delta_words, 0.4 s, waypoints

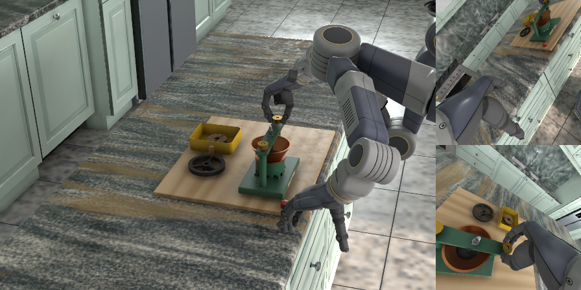R 141 825 1684, 0 100 -1, -82 1 57, 20, tips 16 31 124, 24 65 125, 7 66 125, -10 40 60, -21 39 54. L 170 781 1088, 0 100 0, 73 0 -68, 96, tips 15 12 123, 21 -105 124, 4 -106 125, -13 -107 122, -28 -104 102. Base. Camera 1865, -1 47 88, 100 3 0

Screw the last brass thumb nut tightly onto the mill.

R left 1 near 1 cw 42 close 13t500500500m500500500r500500499l500500500 L right 0 tipaway 0t500500500i500500500 B500500500
